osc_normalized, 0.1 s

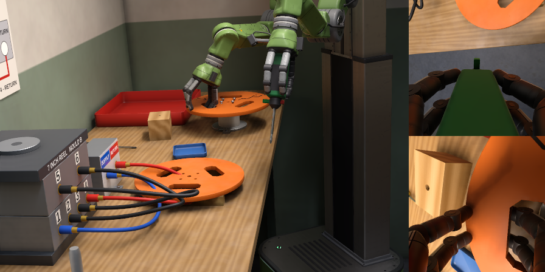R 472 -43 88, 51 0 -86, -86 1 -51, 29, tips 19 -12 145, 18 34 145, -18 34 146, -18 -14 146. L 443 524 251, 31 28 -91, -56 -72 -42, 35, tips 19 25 146, 18 -26 146, -18 -25 146, -18 24 146. Base. Camera 1109 1874 617, -31 -90 -30, -93 35 -7

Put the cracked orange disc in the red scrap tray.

[0.001, -0.001, 0.002, 0.000, 0.000, 0.000, 0.78, 0.000, 0.000, 0.000, 0.000, 0.000, 0.000, 0.000, 0.000, 0.000, 0.000, 0.000, 0.000, 0.000, 0.000, 0.000, 0.000, 0.000, 0.000, 0.68, 0.000, 0.000, 0.000, 0.000, 0.000, 0.000, 0.000, 0.000, 0.000, 0.000, 0.000, 0.000, 0.000, 0.000, 0.000]
